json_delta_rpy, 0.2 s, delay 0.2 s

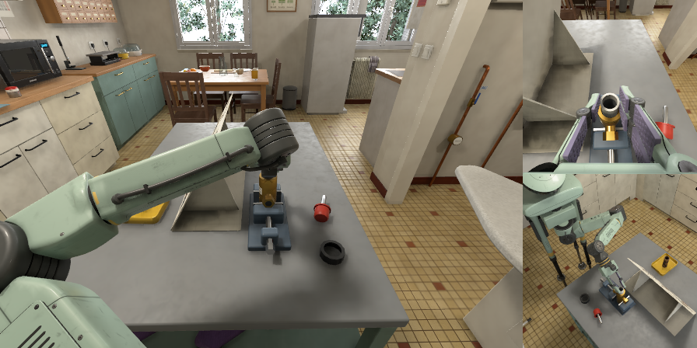R 761 61 177, 76 9 -65, 11 -99 0, 31. Base. Camera 244 11 488, 83 11 -55, 13 -99 0

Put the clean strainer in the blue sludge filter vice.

{"arm": {"position": {"x": 0.0, "y": 0.3, "z": -4.0}, "grip": 0.17}}
